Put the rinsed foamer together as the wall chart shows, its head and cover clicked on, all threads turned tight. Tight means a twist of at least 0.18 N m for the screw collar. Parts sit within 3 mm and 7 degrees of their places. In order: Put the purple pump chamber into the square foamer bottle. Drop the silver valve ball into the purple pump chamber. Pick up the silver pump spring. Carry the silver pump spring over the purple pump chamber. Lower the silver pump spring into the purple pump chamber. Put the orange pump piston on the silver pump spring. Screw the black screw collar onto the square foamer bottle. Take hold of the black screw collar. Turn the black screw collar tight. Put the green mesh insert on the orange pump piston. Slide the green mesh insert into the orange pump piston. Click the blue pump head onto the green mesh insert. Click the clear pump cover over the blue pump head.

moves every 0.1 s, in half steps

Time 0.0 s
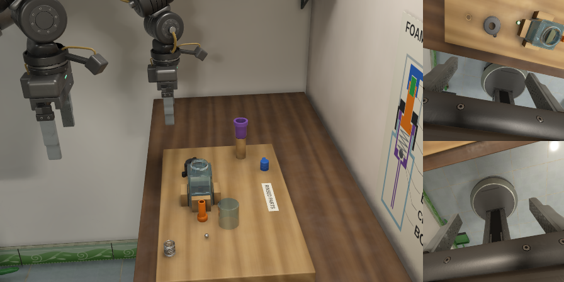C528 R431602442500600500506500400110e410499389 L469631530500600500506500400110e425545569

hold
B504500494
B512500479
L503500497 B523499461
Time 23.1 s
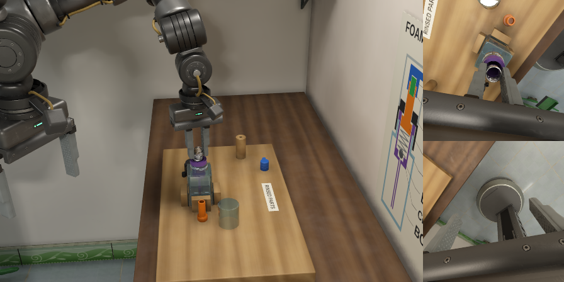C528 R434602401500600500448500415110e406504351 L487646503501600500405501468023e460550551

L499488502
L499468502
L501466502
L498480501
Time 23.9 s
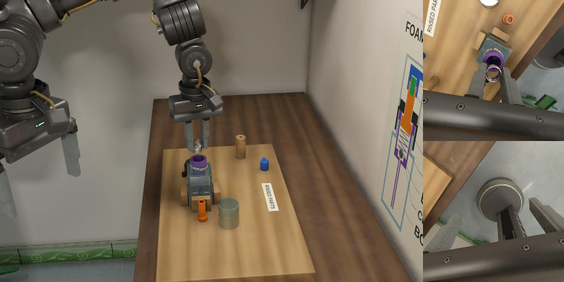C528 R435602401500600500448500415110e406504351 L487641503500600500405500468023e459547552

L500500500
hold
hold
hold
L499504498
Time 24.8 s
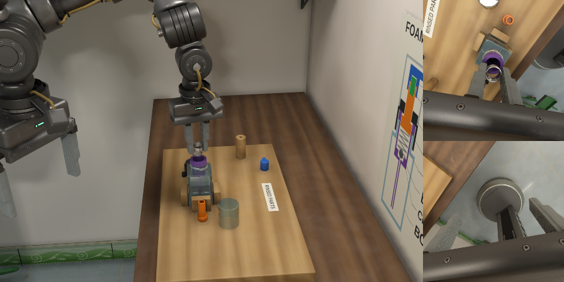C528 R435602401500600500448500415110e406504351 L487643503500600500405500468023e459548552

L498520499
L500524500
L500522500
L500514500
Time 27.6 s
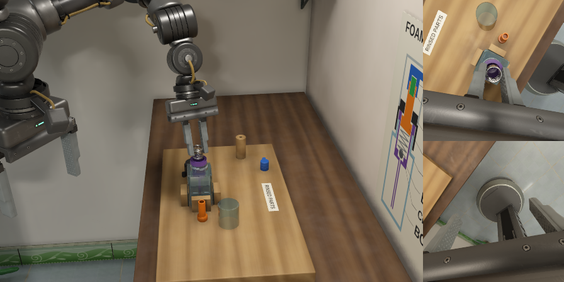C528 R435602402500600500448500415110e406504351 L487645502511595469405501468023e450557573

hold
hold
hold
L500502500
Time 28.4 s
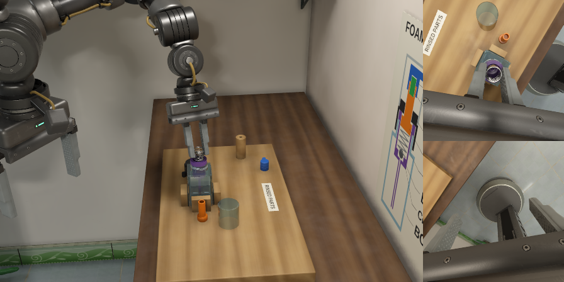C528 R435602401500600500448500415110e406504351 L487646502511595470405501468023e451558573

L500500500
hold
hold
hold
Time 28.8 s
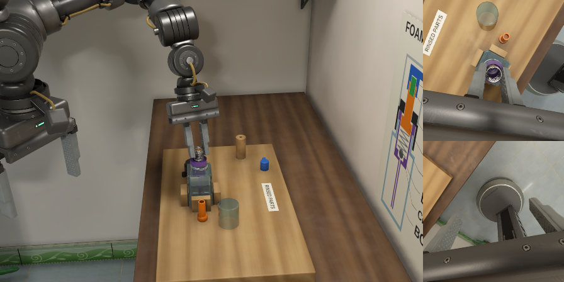C528 R435602401500600500448500415110e406504351 L488646502511595470405501468023e451558573

L498500501
hold
hold
L498500499
hold
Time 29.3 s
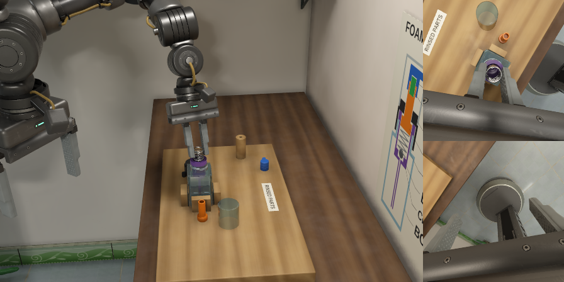C528 R435602401500600500448500415110e406504351 L487646502511595470405501468023e451558573

L498500499
L498504501
L498506501
L500508500
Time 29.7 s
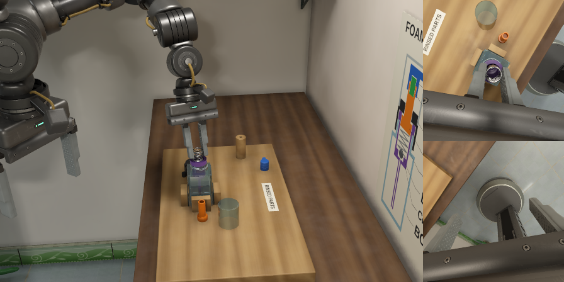C528 R435602401500600500448500415110e406504351 L487646502511595470405501468023e451558573

L500506500
hold
hold
L500500500500500500510
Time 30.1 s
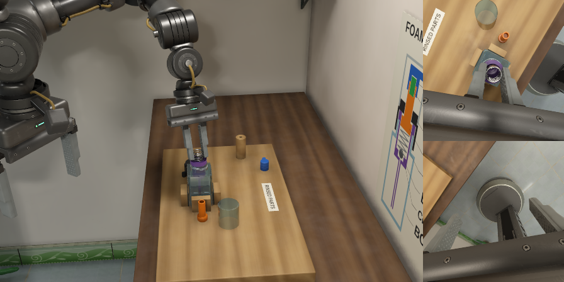C528 R435602401500600500448500415110e406504351 L487647502511595470405501468023e451559573

hold
hold
hold
hold
L501494489501500502500
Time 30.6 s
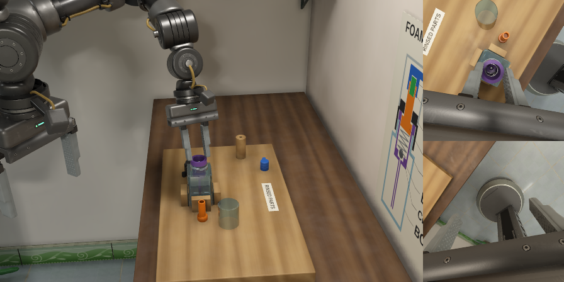C528 R435602401500600500448500415110e406504351 L487647502511595470405501468033e451559573

L501488477503500503497
L505500453512500505500
L506522429523500508500
L508548421530500510500
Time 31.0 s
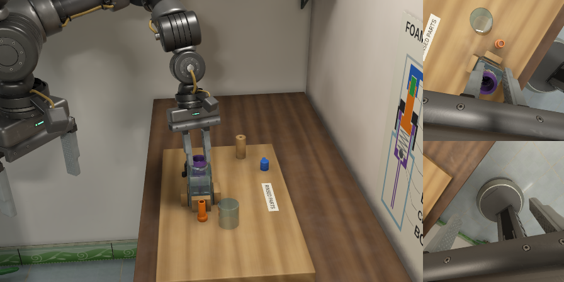C528 R435602402500600500448500415110e406504351 L487647496508596474405500468030e458557561

L506566429532500511500e561512351
L502568456528500511500
L499554482523500508500
L499534498516500504500
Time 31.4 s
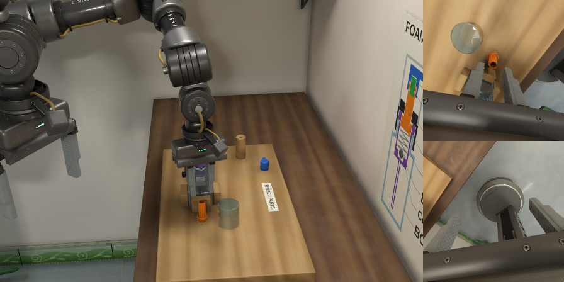C528 R435602401500600500448500415110e406504351 L488660484500600496405499468030e467561536

hold
hold
hold
hold
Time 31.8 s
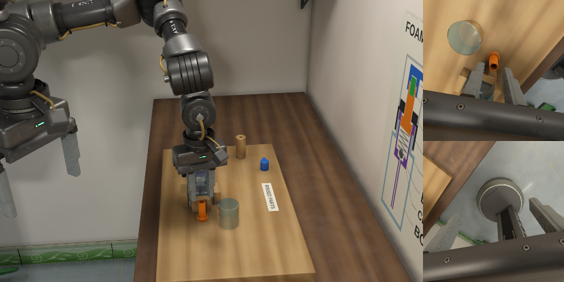C528 R435602401500600500448500415110e406504351 L488662484500600500405500468030e468562533

L499514498
L499528498
L499534498
L500530500
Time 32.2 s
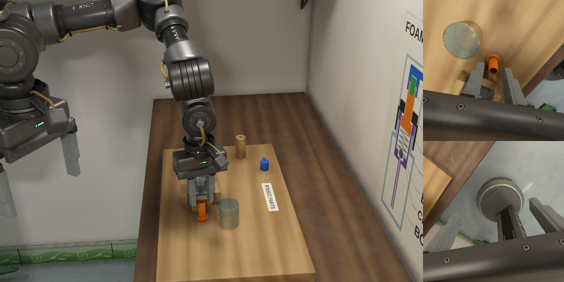C528 R435602401500600500448500415110e406504351 L488666484500600500405500468030e468565532

L500518500
hold
hold
L498500501500500500481
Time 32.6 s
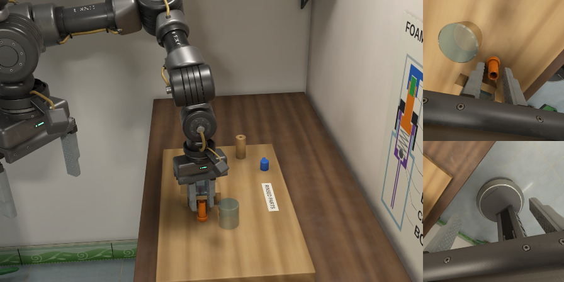C528 R435602401500600500448500415110e406504351 L488669484500600500405500468030e469567532

hold
hold
L500500500
hold
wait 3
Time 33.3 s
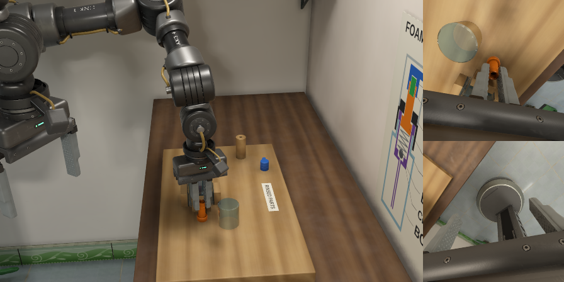C528 R435602401500600500448500415110e406504351 L488669484500600500405500468015e469567532

L500474500
L501444502
L500412506e487434512
L498392513
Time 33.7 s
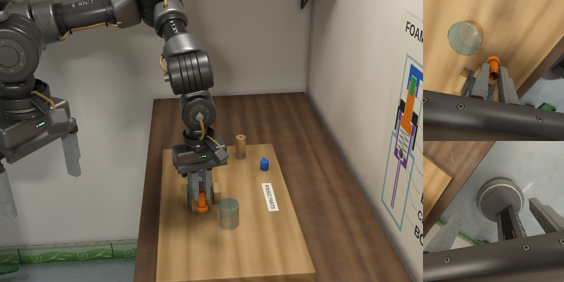C528 R435602401500600500448500415110e406504351 L488662484500600499405500468015e467560534

L497384526
L497390538
L496410564
L492438579e463456567
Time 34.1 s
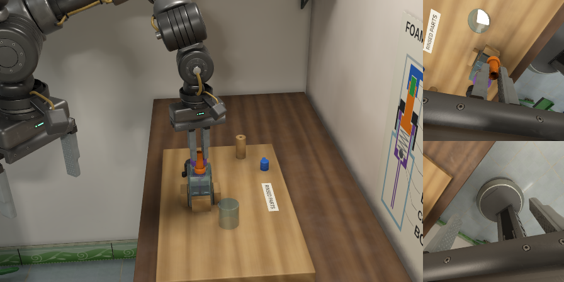C528 R435602401500600500448500415110e406504351 L488640490500600499405500468015e462546543

L492478573
L494510552
L497518526
L502510508
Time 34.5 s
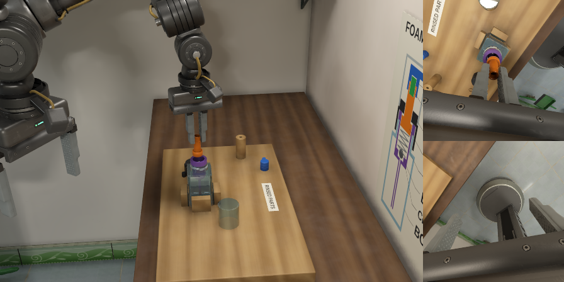C528 R435602402500600500448500415110e406504351 L487637503500600499405500468015e458545552

L502502499
hold
hold
hold
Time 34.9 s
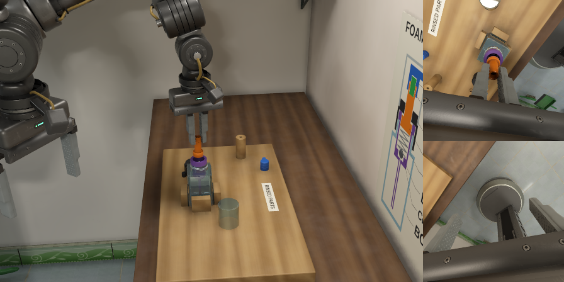C528 R435602401500600500448500415110e406504351 L487637503500600500405500468015e458545552

hold
hold
hold
L499504498
L500510500
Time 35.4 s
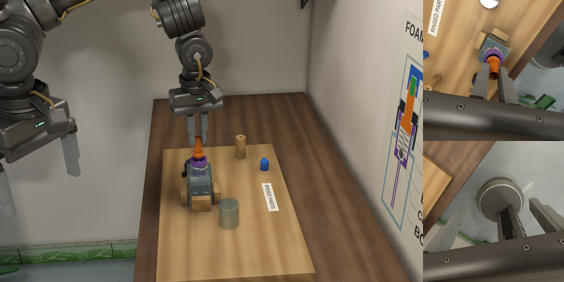C528 R435602401500600500448500415110e406504351 L487638503500600500405500468015e458545552

L500512500
L500510500
L500510500
L500512500
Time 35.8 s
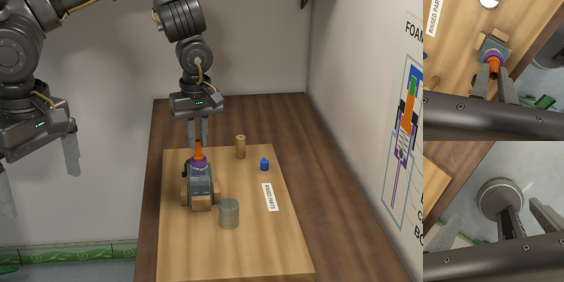C528 R435602401500600500448500415110e406504351 L487640503500600500405500468015e459546552

L500514500
L500516500
L500512500
hold
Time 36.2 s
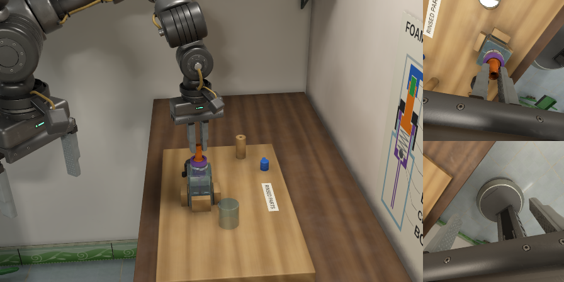C528 R435602401500600500448500415110e406504351 L487642503500600500405500468015e459548552

hold
hold
L498500501500500500512
hold
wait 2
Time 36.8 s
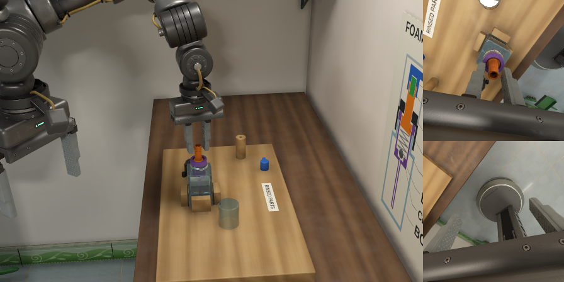C528 R435602401500600500448500415110e406504351 L487643503500600500405500468027e459548552

L499502511500490500535
L496506530500472500500
L492518557500448500500
L488534579500426500500e478524561
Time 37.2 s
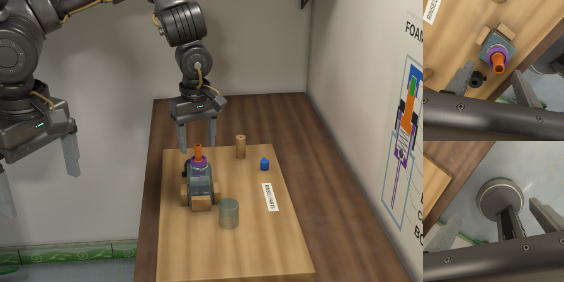C528 R435602401500600500448500415110e406504351 L487643506500600500410500456062e458550557

L485548590500412500500
L486556594500406500500
L486562587500404500500
L488568579501404502500
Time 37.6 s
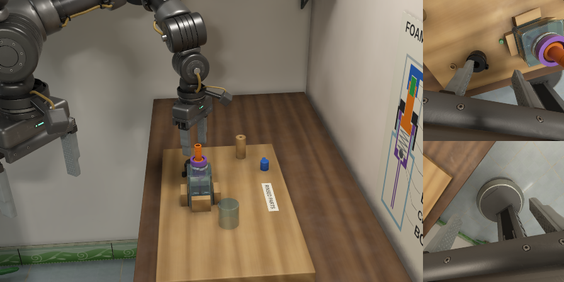C528 R435602401500600500448500415110e406504351 L484655526500600499457500410062e452559571

L491566561502414501500e482544539
L494556537502432499500
L497538518502456499500
L499516504500480500500
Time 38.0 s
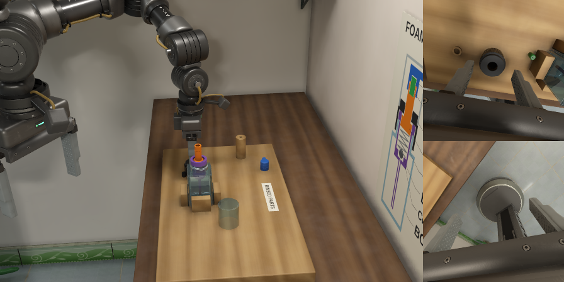C528 R435602402500600500448500415110e406504351 L482665535500600500502500400062e450567576

hold
hold
hold
L498518501
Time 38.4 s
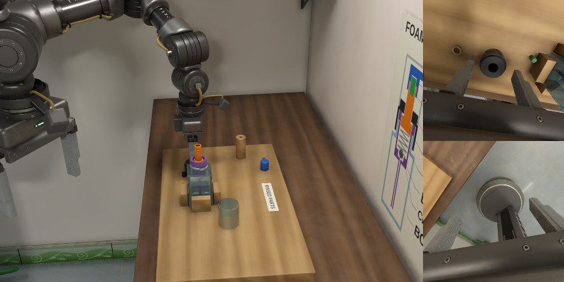C528 R435602401500600500448500415110e406504351 L482666535499600500507500400062e450567577

L498536501
L498546501e502544506
L500540500499500498500
L498526501
